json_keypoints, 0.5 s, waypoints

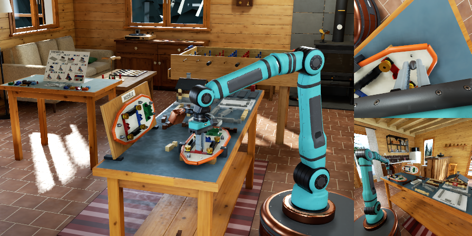R 662 187 90, 0 0 -100, 74 68 0, 15. Base. Camera 964 1904 735, -11 -95 -28, -99 12 0
{"arm": {"points": [661.0, 187.6, 210.0, 648.7, 175.5, 90.0, 674.3, 199.1, 90.0]}, "base": [0.0, 0.0, 0.000]}

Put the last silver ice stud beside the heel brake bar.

{"arm": {"points": [655.1, 188.3, 194.0, 648.1, 181.4, 74.0, 663.0, 194.6, 74.0]}, "base": [-0.1, -0.1, 0.000]}
